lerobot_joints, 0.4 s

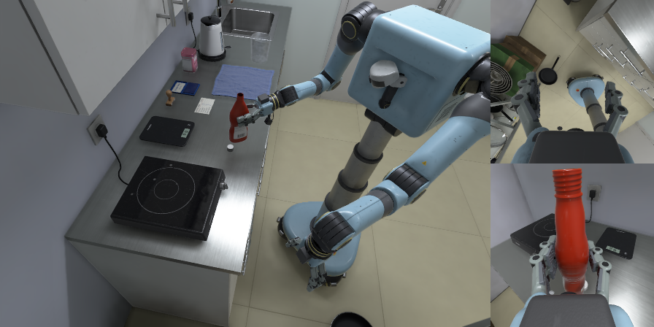R joints -20 19 126 -23 -34 41, 468 -340 211, 96 -18 -19, -18 -98 0, 47. L joints 46 0 61 6 -102 -6, 618 222 134, 8 -9 -99, -13 -99 8, 104. Torso joints 626. Camera 948 358 916, -40 -52 -76, -82 57 5
{"right_j1.pos": -20.1, "right_j2.pos": 19.0, "right_j3.pos": 126.5, "right_j4.pos": -23.3, "right_j5.pos": -33.5, "right_j6.pos": 40.9, "right_grip.pos": 46, "left_j1.pos": 45.8, "left_j2.pos": 0.3, "left_j3.pos": 60.8, "left_j4.pos": 5.7, "left_j5.pos": -102.0, "left_j6.pos": -5.9, "left_grip.pos": 100, "t1.pos": 626.2}

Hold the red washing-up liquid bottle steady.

{"right_j1.pos": -12.9, "right_j2.pos": 17.8, "right_j3.pos": 124.4, "right_j4.pos": 12.7, "right_j5.pos": -31.0, "right_j6.pos": 5.2, "right_grip.pos": 36, "left_j1.pos": 41.6, "left_j2.pos": 1.2, "left_j3.pos": 67.8, "left_j4.pos": 16.9, "left_j5.pos": -98.0, "left_j6.pos": -15.7, "left_grip.pos": 100, "t1.pos": 626.3}
